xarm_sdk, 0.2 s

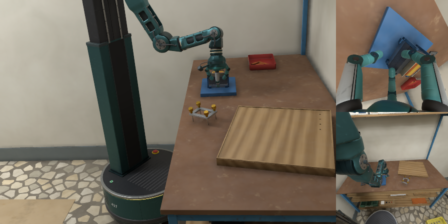R 439 195 76, -20 31 -93, -51 78 37, 51, tips 0 -33 153, 29 17 152, -29 17 152. Base. Camera 1497 -1322 774, -62 66 -42, 76 65 -10
arm.set_servo_cartesian([439.2, 195.2, 76.4, 158.3, 0.0, -146.9])
arm.set_gripper_position(292)
arm.move_thumb(0.0, -33.1, 152.8)
arm.move_index(29.3, 16.9, 152.4)
arm.move_middle(-29.5, 17.0, 152.5)
base.move(0.0, 0.0, 0.0)

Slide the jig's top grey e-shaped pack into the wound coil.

arm.set_servo_cartesian([444.5, 187.2, 106.5, 163.7, 0.4, -147.1])
arm.set_gripper_position(459)
arm.move_thumb(0.0, -49.4, 152.8)
arm.move_index(43.5, 25.0, 152.4)
arm.move_middle(-44.2, 25.1, 152.5)
